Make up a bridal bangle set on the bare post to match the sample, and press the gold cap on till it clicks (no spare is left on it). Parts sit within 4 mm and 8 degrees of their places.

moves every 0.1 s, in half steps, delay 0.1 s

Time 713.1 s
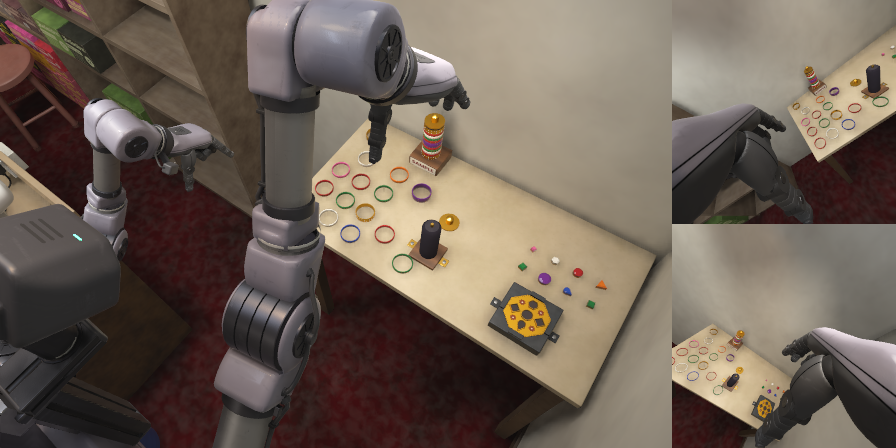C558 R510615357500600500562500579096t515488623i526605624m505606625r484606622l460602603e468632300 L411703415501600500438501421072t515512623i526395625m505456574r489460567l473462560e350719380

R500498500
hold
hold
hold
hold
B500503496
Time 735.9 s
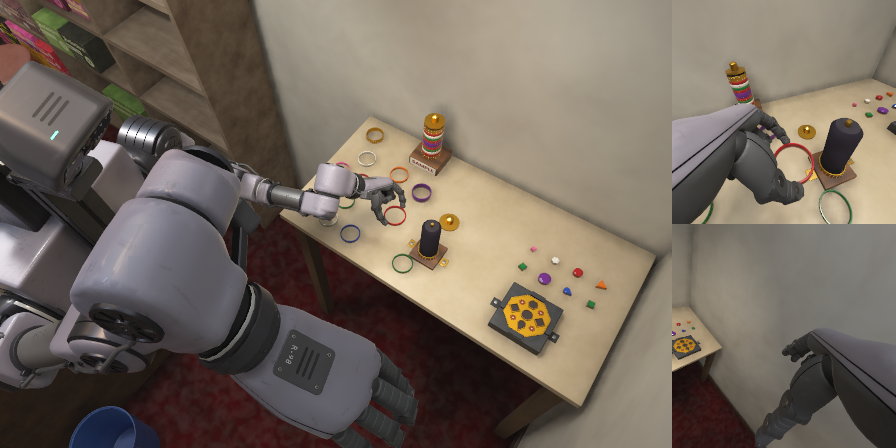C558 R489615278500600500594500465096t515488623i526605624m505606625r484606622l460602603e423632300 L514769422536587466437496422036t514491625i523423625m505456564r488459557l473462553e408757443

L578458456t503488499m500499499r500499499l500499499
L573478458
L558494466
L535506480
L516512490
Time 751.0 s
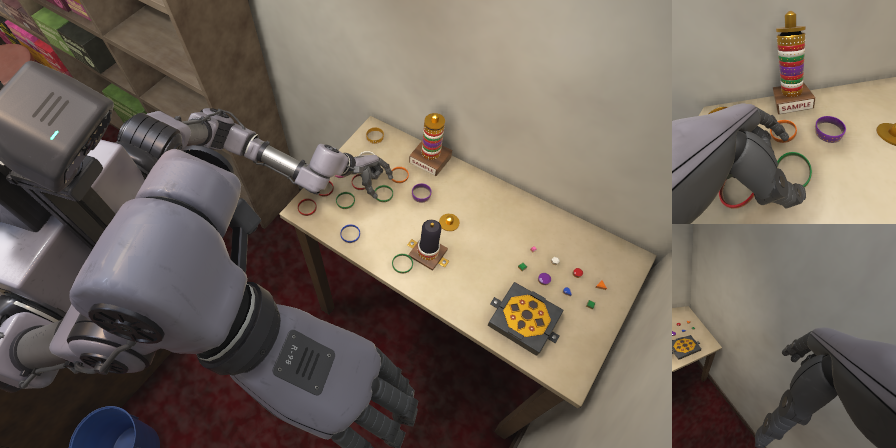C558 R489615278500600500594500465096t515488623i526605624m505606625r484606622l460602603e423632300 L507795462540587471447496415044t515494624i524414626m505456574r489460566l473462560e396737476

L500500500
hold
L500504500
L503516500
L504528498
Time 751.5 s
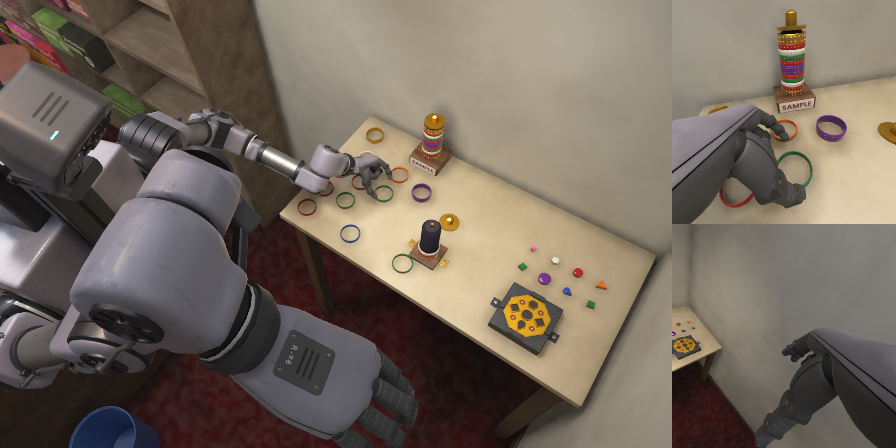C558 R489615278500600500594500465096t515488623i526605624m505606625r484606622l460602603e423632300 L507796463540587471447496415044t515494624i524414626m505456574r489460566l473462560e395737475

L503530497
L500526500
L500518503
L502510501
L500506500
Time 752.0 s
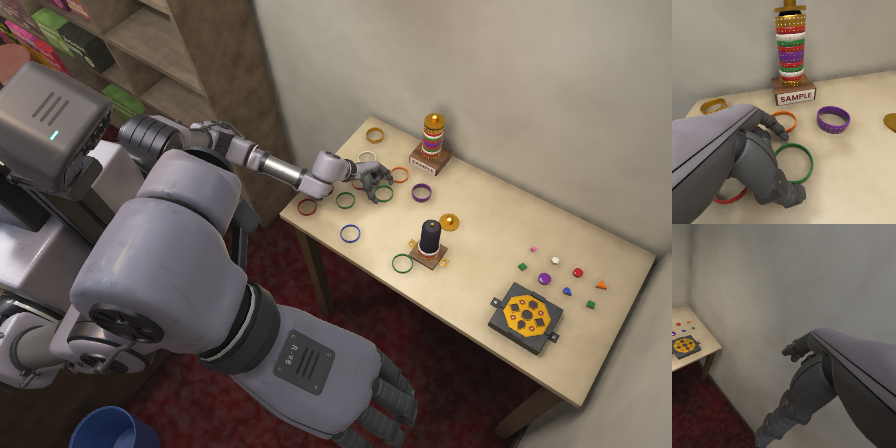C558 R489615278500600500594500465096t515488623i526605624m505606625r484606622l460602603e423632300 L507802463540587471447496415044t515494624i524414626m505456574r489460566l473462560e395743470

hold
Lt499499500
hold
Lt499498500i500501500
Lt499495500i499504500
Lt499492500i499508500
Lt499489500i499510500
Lt500495501i500502500
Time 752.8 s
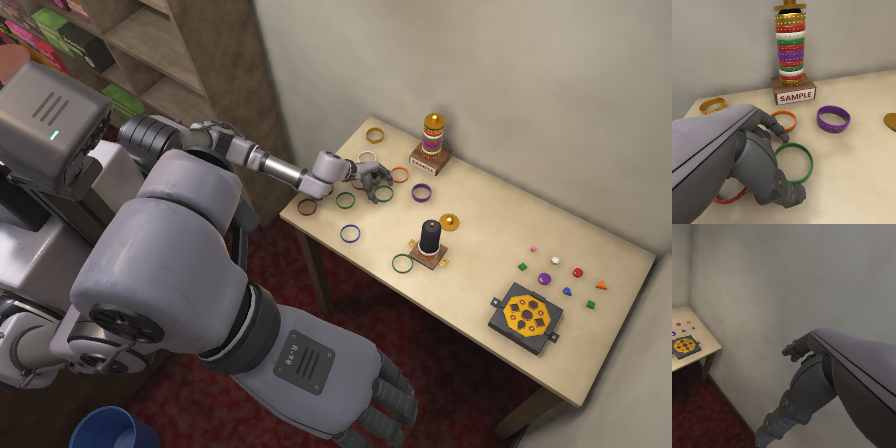C558 R489615278500600500594500465096t515488623i526605624m505606625r484606622l460602603e423632300 L507803462540587470447495415042t515493624i524417626m505456574r489460566l473462560e395743470

Lt500490500i500505499m500500498r500500498l500500498
L499502502t500486499i499509498m500500497r500500497
L500494497m500500497l500500497
L505482491i499510499m500500497r500500497
L512462476i499512499m500500497r500500497l500500498
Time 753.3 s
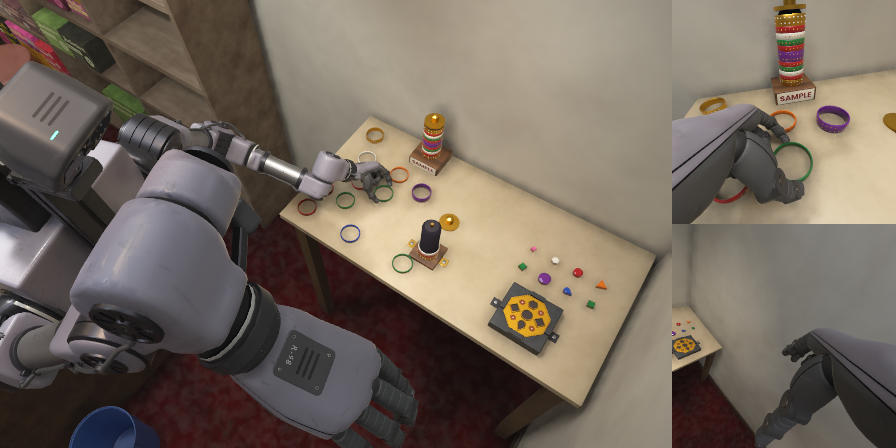C558 R489615278500600500594500465096t515488623i526605624m505606625r484606622l460602603e423632300 L507802462540587470447495415036t515489624i523420625m505456571r489460563l473462557e395743470

L523444461t502489499m500500497l500500498
L530432447m500500497r500500497l500500498
L534428439
L534430436m500500497r500499497l500499498
L535430435
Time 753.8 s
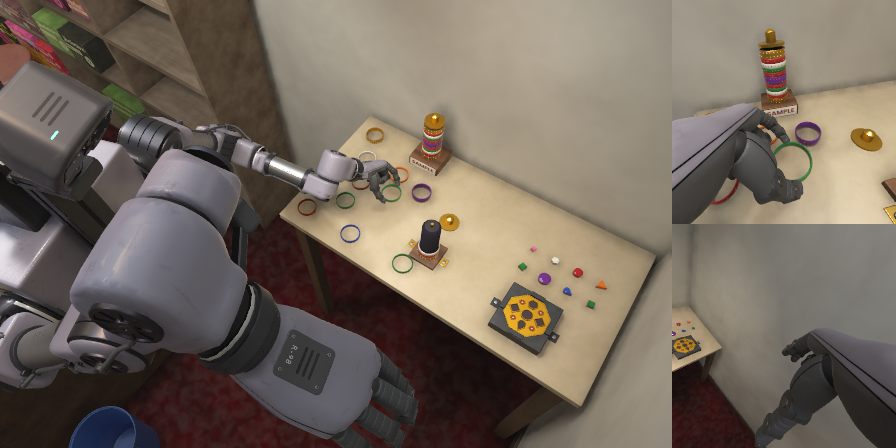C558 R489615278500600500594500465096t515488623i526605624m505606625r484606622l460602603e423632300 L513787451540587471447496415036t514489624i523420626m505456567r489460559l473462555e401745467

L536434433m500500497r500499498l500499498
L537434432
L537436429
L537438429t503489499m500499499r500498499l500499499
L540442426
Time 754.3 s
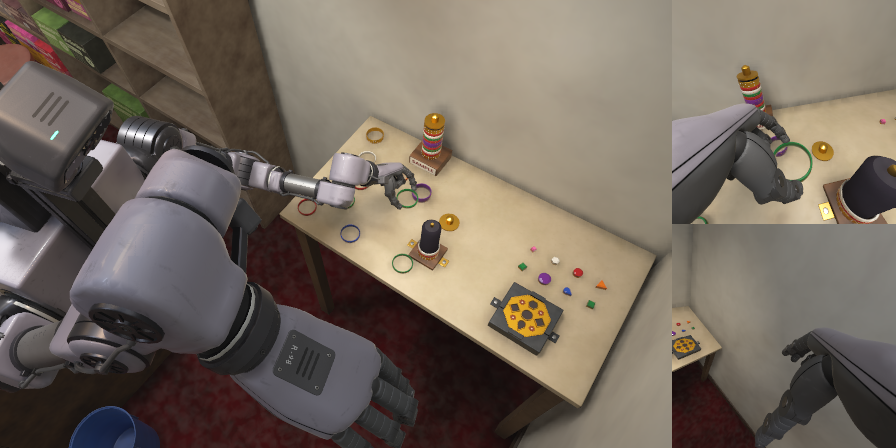C558 R489615278500600500594500465096t515488623i526605624m505606625r484606622l460602603e423632300 L523769433540587471447496415036t514489624i523420626m505456564r488459557l473461552e414753448

L540448426
L539460428
L535478435
L523500454
L515516473500500500500
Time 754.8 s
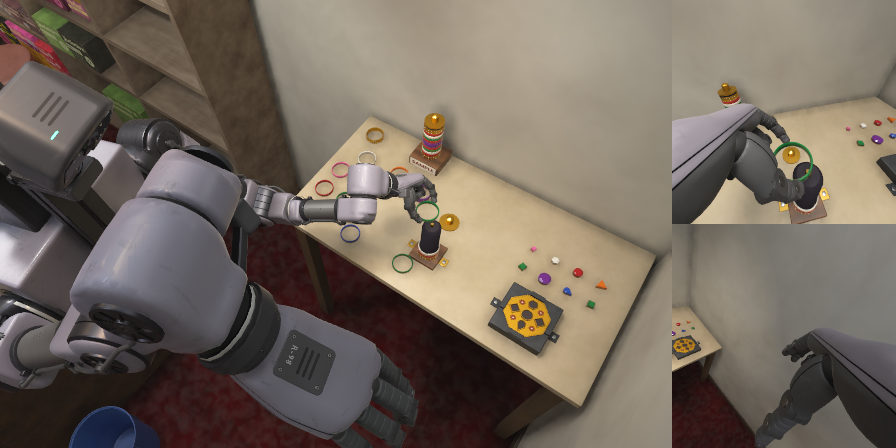C558 R489615278500600500594500465096t515488623i526605624m505606625r484606622l460602603e423632300 L533757414540587471447496415036t516489624i523420626m505455563r488457556l472460551e429755420

L506522490
L503516497
L500508500
hold
hold
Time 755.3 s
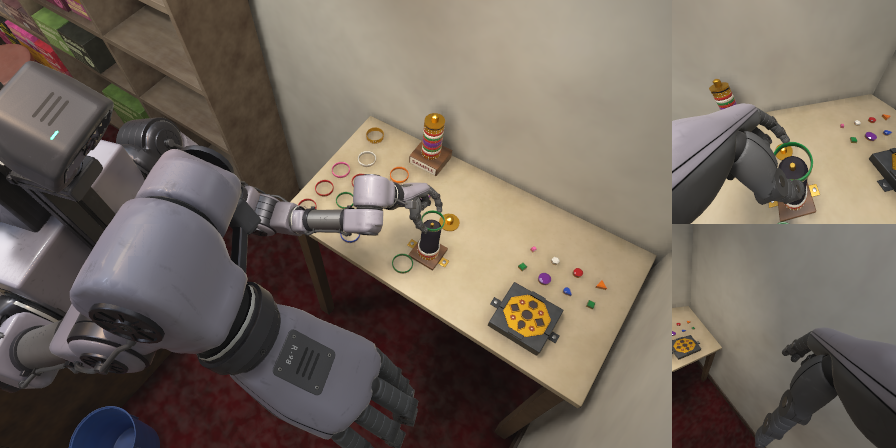C558 R489615278500600500594500465096t515488623i526605624m505606625r484606622l460602603e423632300 L535761410540587471447496415036t516489624i523420626m505455563r488457556l472460551e429755416

hold
L498508499
L498518499
L500526497t500488499l500499499
L500532497
L500544500
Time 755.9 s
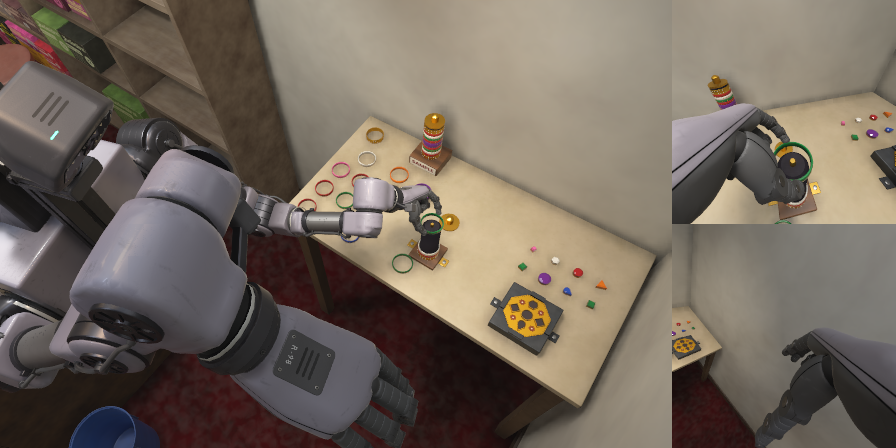C558 R489615278500600500594500465096t515488623i526605624m505606625r484606622l460602603e423632300 L535764410540587471447496415036t516489624i523420626m505455563r488457556l472460551e428755416

L499556502
L499572502
L500584500
L498576499t503488499
L500558500
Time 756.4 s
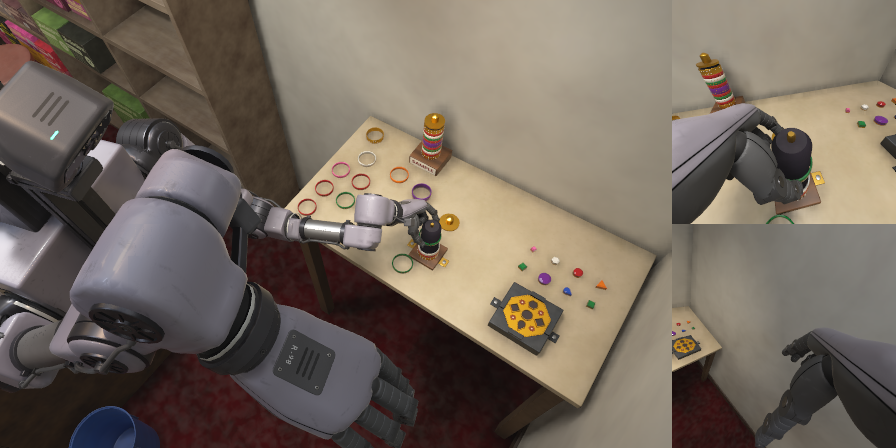C558 R489615278500600500594500465096t515488623i526605624m505606625r484606622l460602603e423632300 L535781410540587471447496415036t514489624i523420626m505455563r488457556l472459551e423758416

L500536500
L500520500
L500508500
hold
L500500500
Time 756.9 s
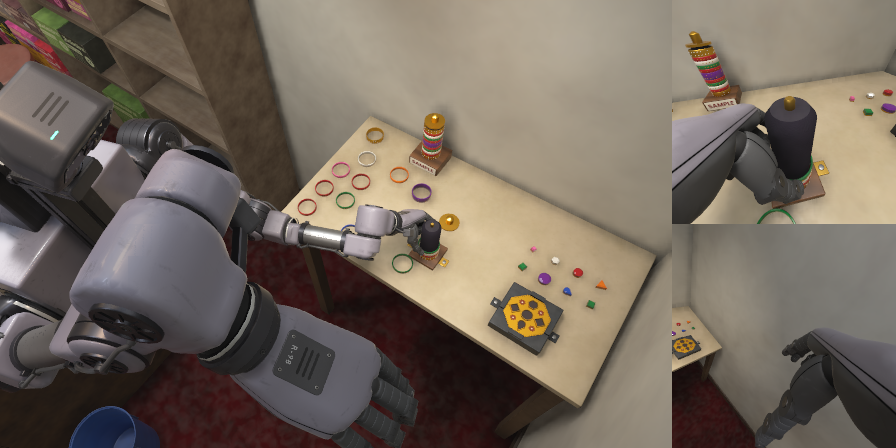C558 R489615278500600500594500465096t515488623i526605624m505606625r484606622l460602603e423632300 L535791410540587471447496415036t515489624i523420626m505455563r488457556l472459551e421758415

hold
Lt501491500i499509499
Lt501497500i500503500
Lt500501500i500499500
hold
Lt500501500i500499500
Lt500501500i500499500
Lt500503500i500497500
Lt500504500i500496500
Lt500503500m500501503r500501502l500501502
Lt500501500i500498500m500500506r500501505l500501504
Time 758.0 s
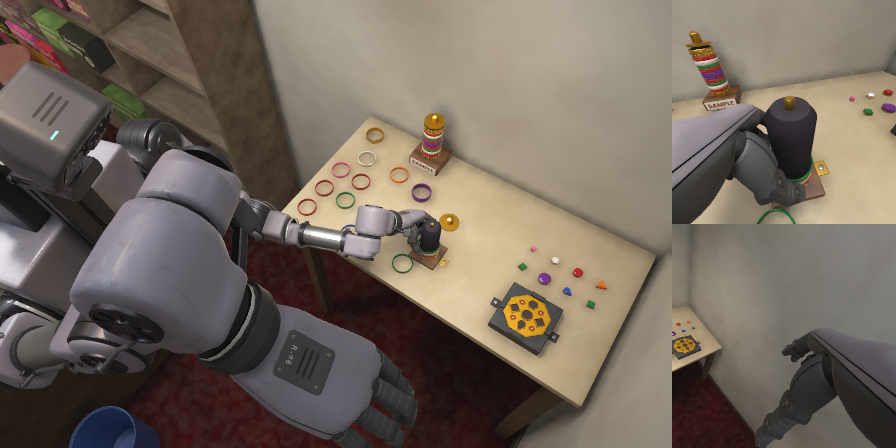C558 R489615278500600500594500465096t515488623i526605624m505606625r484606622l460602603e423632300 L535791410540587471447496415044t515494624i524415626m505455563r488457556l472459551e421758415

L497500503m500500506r500501505l500501504
L488496511m500500506r500501505l500501505
L476494524500498500500m500501505r500501505l500501504
L461492543500488500500m500501504r500501504l500501504
L448494558500476500500m500500503r500501503l500501503
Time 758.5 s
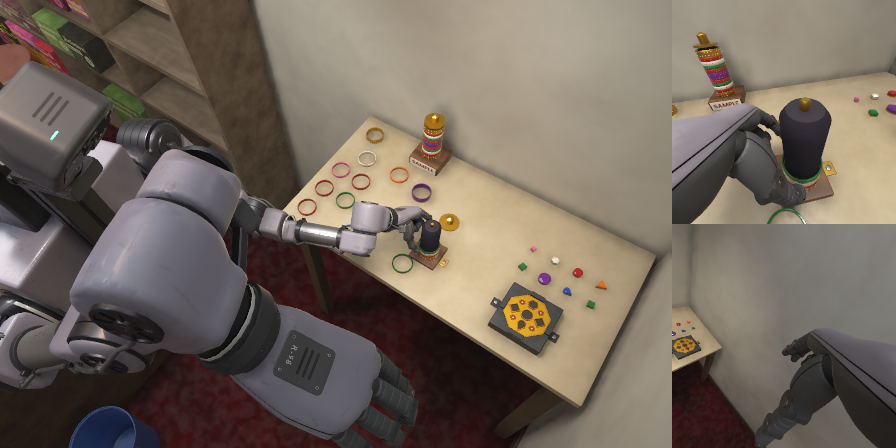C558 R489615278500600500594500465096t515488623i526605624m505606625r484606622l460602603e423632300 L531790414541587471449496414044t515494624i524414626m505456572r489459563l473461557e419759418

L440496570500466500500r500501502
L439500577502462501500
L438502581502462501500
L438502581500462500500
L438504584500462500500
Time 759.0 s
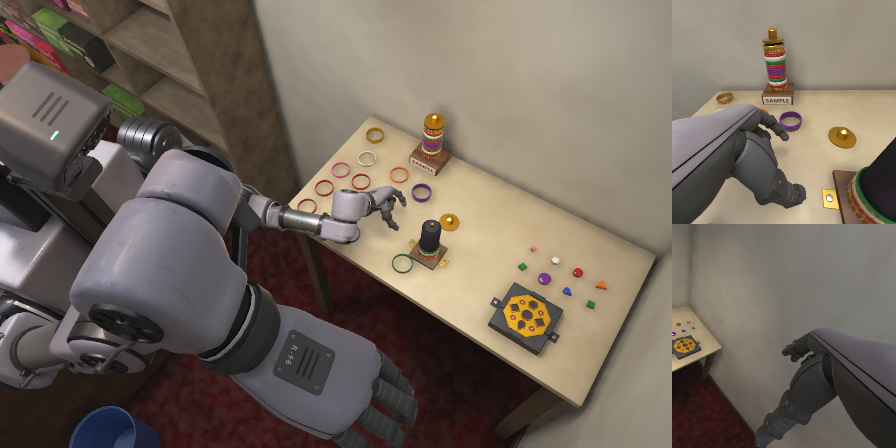C558 R489614278500600500594500465096t515488623i526605624m505606625r484606622l460602603e423632300 L515789434548587486478496402044t515494624i524414626m505456574r489460566l473462560e408761430

L442506582500462500500
L441508584500460503500
L441510584500460503500
L445512582500462500500
L445514582500462500500
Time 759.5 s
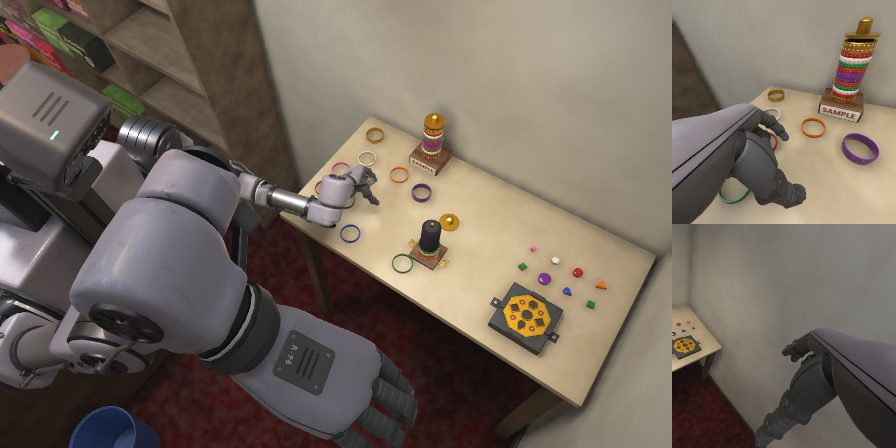C558 R489615278500600500594500465096t515488623i526605624m505606625r484606622l460602603e423632300 L499791457550587503514495401044t515494624i524414626m505456574r489460566l473462560e400757447

L453516570502468501500
L462516557502476501500
L477514536502486501500
L489512519
hold
